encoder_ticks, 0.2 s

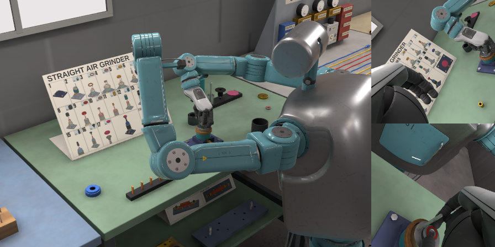R joints 109 0 -77 60 121 -102 -86, 505 39 73, 1 -1 -100, -89 45 -2, 7, tips 18 31 107, 18 62 108, 6 44 63. L joints 113 59 -34 94 102 -111 -1, 491 328 291, 0 -1 -100, -71 71 0, 56, tips 15 -12 124, 21 -82 125, 4 -83 125. Torso joints 116. Base. Camera -268 1244 861, 51 -72 -48, -82 -57 -1
3293,2049,1166,2728,3423,893,1065,7,18,31,107,18,62,108,6,44,63,3329,2715,1660,3123,3214,783,2037,56,15,-12,124,21,-82,125,4,-83,125,116,0,0,2048

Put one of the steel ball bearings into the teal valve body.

3293,2046,1164,2732,3417,897,1068,0,19,41,102,20,51,102,6,44,63,3329,2715,1660,3123,3214,783,2037,56,16,-11,124,21,-82,125,4,-83,125,116,0,0,2048
